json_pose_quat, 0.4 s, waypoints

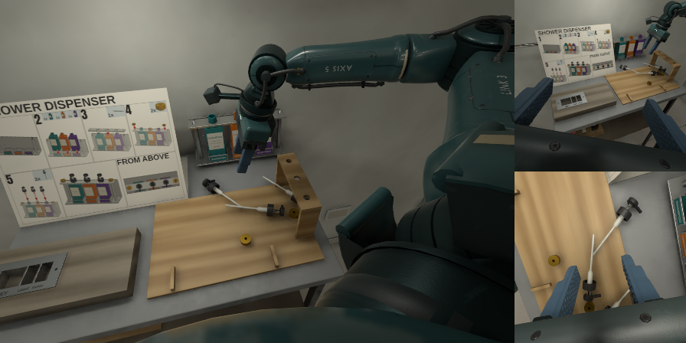R 433 -290 179, 18 20 -96, 87 -50 6, 52. L 261 330 405, 62 -72 -32, -79 -59 -18, 110. Base. Head -40 44. Camera 92 -53 535, 55 -46 -69, -64 -77 0
{"right": {"position": [0.433, -0.290, 0.179], "rotation": [0.042, -0.855, -0.499, -0.132], "gripper": 0.052}, "left": {"position": [0.261, 0.330, 0.405], "rotation": [0.194, 0.702, -0.408, 0.550], "gripper": 0.110}, "base": [0.000, 0.000, 0.000], "head": [-0.699, 0.766]}

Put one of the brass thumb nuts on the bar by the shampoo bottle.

{"right": {"position": [0.332, -0.242, 0.068], "rotation": [0.126, -0.844, -0.478, -0.209]}, "left": {"position": [0.262, 0.330, 0.405]}}
